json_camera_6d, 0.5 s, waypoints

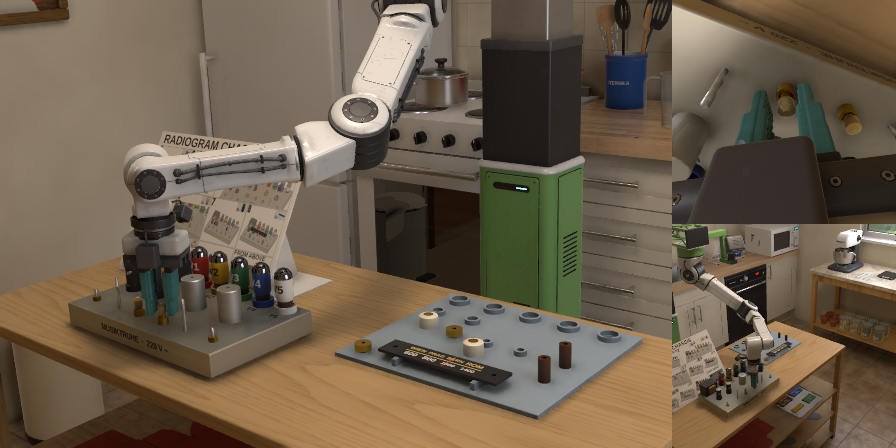R -279 132 1535, 5 96 27, -98 -1 19, 24. Base. Camera 608, -5 -96 -27
{"arm": {"position": [-0.279, 0.132, 1.535], "rotation": [-0.186, 0.276, -0.943, -0.981, -0.005, 0.192], "gripper": 0.024}, "base": [0.000, 0.000, 0.000]}

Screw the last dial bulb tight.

{"arm": {"position": [-0.279, 0.131, 1.536], "rotation": [0.741, 0.145, -0.656, -0.670, 0.235, -0.704], "gripper": 0.011}, "base": [0.000, 0.000, 0.000]}
